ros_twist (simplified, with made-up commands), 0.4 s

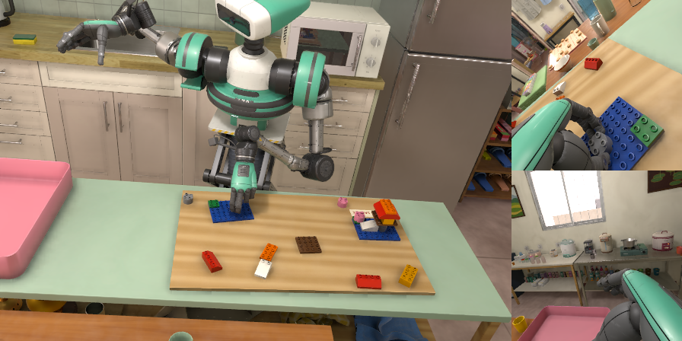R 385 -426 1226, 77 -11 -63, 6 -97 24, 96, tips 15 -12 123, 21 106 124, 4 106 125, -13 107 122, -28 104 102. L 419 62 837, 1 0 -100, -98 -21 -1, 23, tips 15 -27 124, 24 -65 125, 7 -66 124, -10 -43 56, -22 -41 51. Base. Camera 1468 273 1677, -83 -13 -55, -21 97 10

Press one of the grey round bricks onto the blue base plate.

right_twist: {linear: {x: 0.000, y: 0.000, z: 0.000}, angular: {x: 0.00, y: 0.00, z: 0.00}}
right_gripper: {position: 0.096}
right_thumb: {thumb_x: 0.000, thumb_y: 0.000, thumb_z: 0.000}
right_index: {index_x: 0.000, index_y: 0.000, index_z: 0.000}
right_middle: {middle_x: 0.000, middle_y: 0.000, middle_z: 0.000}
right_ring: {ring_x: 0.000, ring_y: 0.000, ring_z: 0.000}
right_little: {little_x: 0.000, little_y: 0.000, little_z: 0.000}
left_twist: {linear: {x: 0.000, y: 0.001, z: 0.035}, angular: {x: 0.00, y: 0.00, z: 0.00}}
left_gripper: {position: 0.009}
left_thumb: {thumb_x: -0.005, thumb_y: 0.051, thumb_z: 0.020}
left_index: {index_x: 0.003, index_y: -0.025, index_z: 0.009}
left_middle: {middle_x: 0.002, middle_y: -0.023, middle_z: 0.010}
left_ring: {ring_x: 0.000, ring_y: 0.000, ring_z: 0.000}
left_little: {little_x: 0.000, little_y: 0.000, little_z: 0.000}
cmd_vel: {linear: {x: 0.000, y: 0.000}, angular: {z: 0.000}}
